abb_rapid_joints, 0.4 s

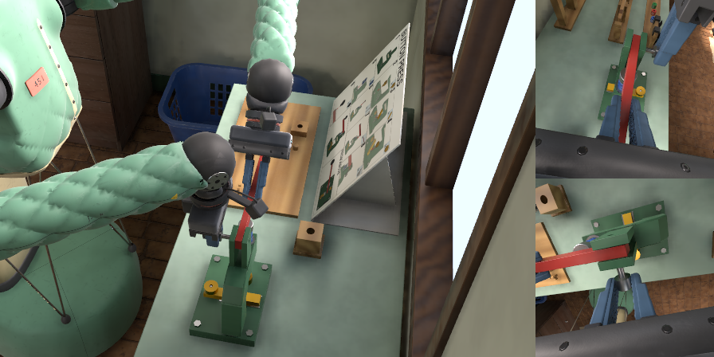R joints -36 114 46 112 116 -84 38, 663 -423 210, 0 14 -99, -1 -99 -14, 19. L joints 99 13 -87 95 -74 48 -10, 709 -319 213, 0 -71 -70, -100 0 0, 12. Torso joints 507. Base. Camera 870 -1140 1122, -11 69 -72, 98 19 3
T_ROB_R: MoveAbsJ [-36.4,114.1,46.0,111.9,116.4,-84.1,37.8], vmax, fine, tool0;
T_ROB_R: g_MoveTo 18.6;
T_ROB_L: MoveAbsJ [99.3,12.5,-87.3,94.7,-74.0,48.5,-10.1], vmax, fine, tool0;
T_ROB_L: g_MoveTo 11.9;
Set_torso [507.4];
Set_base [0.0,0.0,0.0];

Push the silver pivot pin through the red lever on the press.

T_ROB_R: MoveAbsJ [-37.0,115.1,46.0,110.7,116.7,-83.6,37.1], vmax, fine, tool0;
T_ROB_R: g_MoveTo 0.4;
T_ROB_L: MoveAbsJ [99.4,12.5,-87.2,94.7,-73.9,48.6,-10.1], vmax, fine, tool0;
T_ROB_L: g_MoveTo 0.2;
